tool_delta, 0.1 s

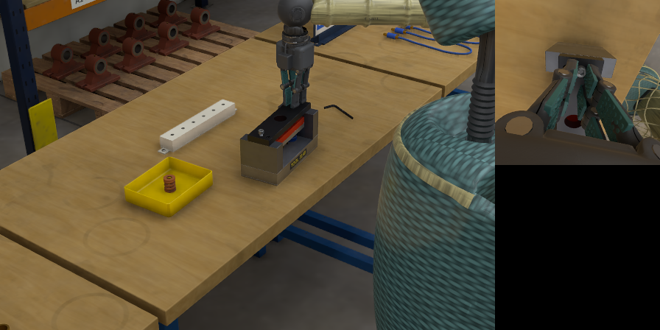R 94 911 1853, 0 100 0, 76 0 -65, 12. Base. Camera 1051, -1 51 86, 100 3 0

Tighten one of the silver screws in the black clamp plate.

R500503500500500478510 B500500500
